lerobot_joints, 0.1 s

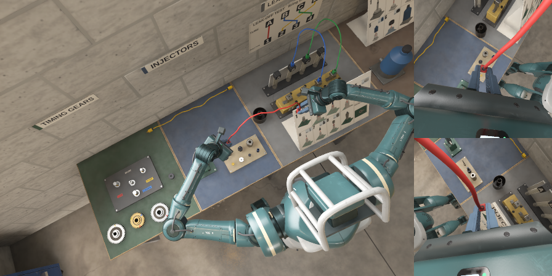R joints 91 62 -73 119 103 -77 -12, 423 -172 354, 20 43 -88, 94 -35 4, 14. L joints 92 65 -75 118 105 -73 -13, 428 181 359, 23 -47 -85, -92 -39 -3, 14. Torso joints 493. Base. Camera 104 245 1535, 31 0 -95, -41 -90 -14
{"right_j1.pos": 90.9, "right_j2.pos": 62.4, "right_j3.pos": -72.8, "right_j4.pos": 118.6, "right_j5.pos": 102.9, "right_j6.pos": -77.1, "right_j7.pos": -12.4, "right_grip.pos": 12, "left_j1.pos": 92.1, "left_j2.pos": 65.5, "left_j3.pos": -74.5, "left_j4.pos": 118.4, "left_j5.pos": 104.6, "left_j6.pos": -73.4, "left_j7.pos": -13.4, "left_grip.pos": 12, "t1.pos": 493.1, "forward.pos": 0.0, "left.pos": 0.0, "turn_left.pos": 0.0}

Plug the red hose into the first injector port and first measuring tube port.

{"right_j1.pos": 90.9, "right_j2.pos": 62.4, "right_j3.pos": -72.8, "right_j4.pos": 118.8, "right_j5.pos": 102.9, "right_j6.pos": -77.1, "right_j7.pos": -12.3, "right_grip.pos": 0, "left_j1.pos": 92.1, "left_j2.pos": 65.6, "left_j3.pos": -74.5, "left_j4.pos": 118.5, "left_j5.pos": 104.7, "left_j6.pos": -73.4, "left_j7.pos": -13.4, "left_grip.pos": 0, "t1.pos": 493.1, "forward.pos": -6.7, "left.pos": -28.1, "turn_left.pos": 0.3}
